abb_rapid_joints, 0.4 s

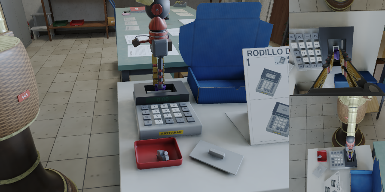R joints -14 36 37 63 4 42 -13, 698 177 104, 2 6 -100, -39 92 4, 20. Torso joints 315. Camera 880 -623 489, -26 84 -48, 96 28 -2
MoveAbsJ [-13.6,35.8,37.2,62.8,4.4,42.0,-12.6], vmax, fine, tool0;
g_MoveTo 19.7;
Set_torso [315.1];

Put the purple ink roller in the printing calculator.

MoveAbsJ [-12.5,37.2,38.2,62.4,8.8,39.7,-17.3], vmax, fine, tool0;
g_MoveTo 0.0;
